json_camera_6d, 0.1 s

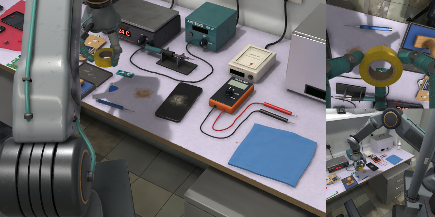R -145 -136 1335, 4 77 64, -61 -49 63, 55, tips 0 -35 146, 31 18 146, -31 18 146. Camera 874, -4 -77 -64
{"arm": {"position": [-0.145, -0.136, 1.335], "rotation": [-0.795, 0.413, -0.445, -0.605, -0.488, 0.629], "gripper": 0.055, "thumb": [0.000, -0.035, 0.146], "index": [0.031, 0.018, 0.146], "middle": [-0.031, 0.018, 0.146]}}

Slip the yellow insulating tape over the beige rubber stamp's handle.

{"arm": {"position": [-0.206, -0.149, 1.356], "rotation": [-0.751, 0.445, -0.488, -0.659, -0.457, 0.597], "gripper": 0.040, "thumb": [0.000, -0.024, 0.143], "index": [0.015, 0.009, 0.141], "middle": [-0.015, 0.009, 0.141]}}
